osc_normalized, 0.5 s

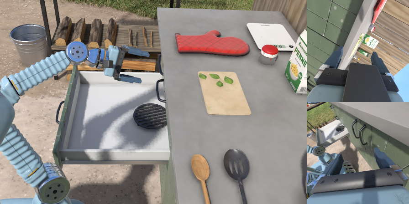R 383 -302 370, 34 81 -47, 90 -42 -7, 94. L 379 430 482, 95 10 -29, 25 29 92, 88. Camera 347 -483 1138, 7 74 -66, 100 -4 6

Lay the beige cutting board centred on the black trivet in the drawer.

[0.000, 0.000, 0.000, 0.000, 0.000, 0.000, -1.00, 0.531, -0.228, 0.409, 0.265, -0.105, -0.281, -0.87]
